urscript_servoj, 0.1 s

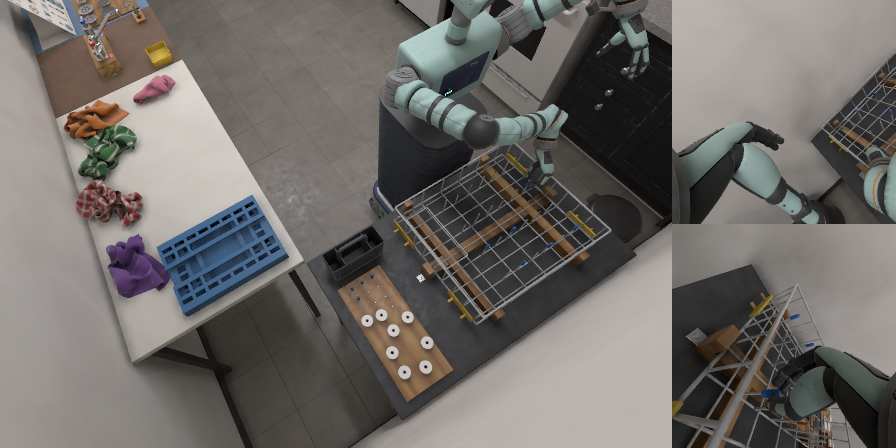R joints 106 17 -94 87 111 -119 141, 475 17 992, -9 -34 -94, 97 -26 0, 13, tips 12 26 105, 20 50 105, 5 52 106. L joints 140 69 -84 97 140 -111 94, 438 153 1366, 0 0 -100, -100 0 0, 81, tips 13 10 103, 18 -89 104, 3 -90 105. Torso joints 276. Base. Camera 773 -806 2101, -42 16 -89, 52 85 -10
servoj([1.8553, 0.2968, -1.6415, 1.5222, 1.9299, -2.0828, 2.4590]) # right
rq_move(214) # right
set_thumb([0.012, 0.026, 0.105]) # right
set_index([0.020, 0.050, 0.105]) # right
set_middle([0.005, 0.052, 0.106]) # right
servoj([2.4355, 1.2092, -1.4655, 1.6981, 2.4371, -1.9354, 1.6486]) # left
rq_move(0) # left
set_thumb([0.013, 0.010, 0.103]) # left
set_index([0.018, -0.089, 0.104]) # left
set_middle([0.003, -0.090, 0.105]) # left
set_torso([0.276])
set_base([0.000, 0.000, 0.0000])

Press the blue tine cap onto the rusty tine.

servoj([1.8701, 0.3106, -1.6192, 1.5224, 1.9548, -2.1080, 2.4521]) # right
rq_move(193) # right
set_thumb([0.012, 0.023, 0.105]) # right
set_index([0.020, 0.055, 0.105]) # right
set_middle([0.005, 0.056, 0.106]) # right
servoj([2.4332, 1.2100, -1.4656, 1.7012, 2.4349, -1.9329, 1.6489]) # left
set_torso([0.277])
